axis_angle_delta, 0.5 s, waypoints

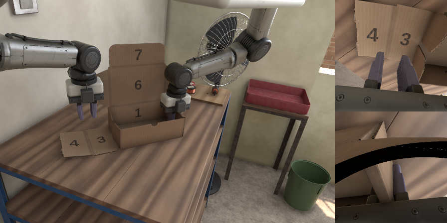R 226 -98 871, 0 0 -100, -28 -96 0, 9. L 309 192 953, 3 -1 -100, -29 -96 0, 26. Base. Camera -322 477 1329, 63 -62 -47, -67 -74 8

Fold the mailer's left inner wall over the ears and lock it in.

right position: -0.1 0.1 -0.3; rotation: 0.92 -0.31 -0.23 0.1; gripper: 0.8
left position: 2.8 8.7 -6.3; rotation: 0.39 0.92 -0.03 1.9; gripper: 0.0
base: 0.0 0.0 0.0
